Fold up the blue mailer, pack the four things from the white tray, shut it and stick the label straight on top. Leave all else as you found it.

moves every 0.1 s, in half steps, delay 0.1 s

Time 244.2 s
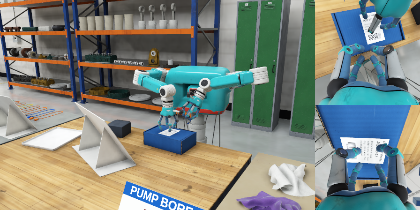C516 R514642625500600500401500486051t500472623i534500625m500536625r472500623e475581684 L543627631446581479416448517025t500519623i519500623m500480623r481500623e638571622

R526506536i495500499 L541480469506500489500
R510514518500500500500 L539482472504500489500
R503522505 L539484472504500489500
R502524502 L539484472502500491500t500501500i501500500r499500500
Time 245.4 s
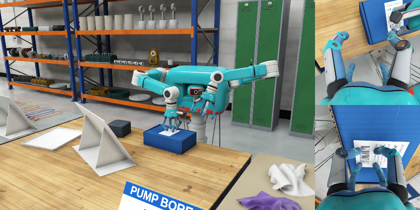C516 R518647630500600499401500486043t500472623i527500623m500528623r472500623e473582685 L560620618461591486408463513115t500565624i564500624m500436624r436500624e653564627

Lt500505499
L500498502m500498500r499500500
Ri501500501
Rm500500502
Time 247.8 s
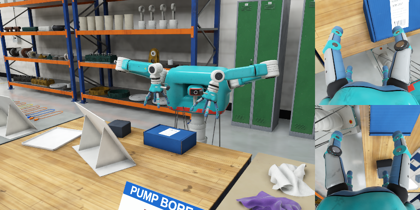C516 R497617665500600500401500486126t500427623i573500623m500573623r427500623e445563714 L563619616467594488406468513126t500573623i572500623m500427623r427500623e653563627

L502496502
hold
hold
hold
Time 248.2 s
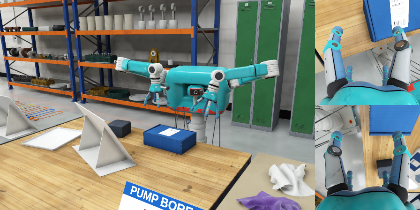C516 R497617665500600500401500486126t500427623i573500623m500573623r427500623e445563715 L564619616467594488406468513126t500573623i572500623m500427623r427500623e654563627

hold
hold
hold
hold
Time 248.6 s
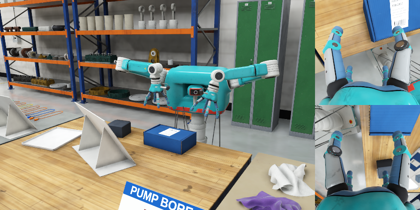C516 R497617665500600500401500486126t500427623i573500623m500573623r427500623e445563714 L564619616467594488406468513126t500573623i572500623m500427623r427500623e654563627

hold
hold
hold
hold
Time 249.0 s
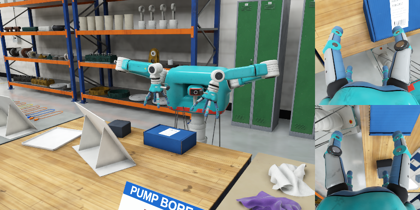C516 R497617665500600500401500486126t500427623i573500623m500573623r427500623e445563714 L564619616467594488406468513126t500573623i572500623m500427623r427500623e654563627

hold
hold
hold
hold
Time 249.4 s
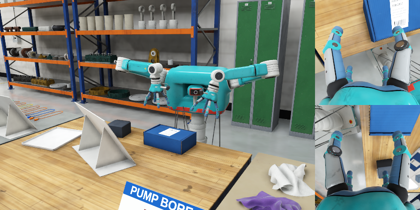C516 R497617665500600500401500486126t500427623i573500623m500573623r427500623e445563714 L564619616467594488406468513126t500573623i572500623m500427623r427500623e654563627

done
